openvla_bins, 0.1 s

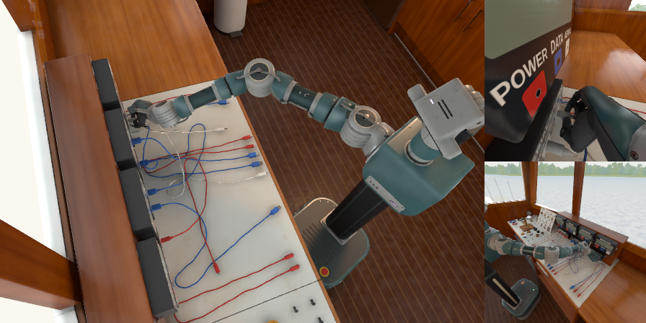R -399 -145 1284, -59 51 63, -29 -86 42, 0, tips 14 38 105, 18 60 108, 7 45 63, -10 43 56, -22 42 51. Base. Camera 1985, 8 -46 -89

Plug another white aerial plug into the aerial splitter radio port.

129 127 128 128 128 128 1 127 124 130 127 133 130 128 128 128 128 128 128 128 128 128 128 128 128
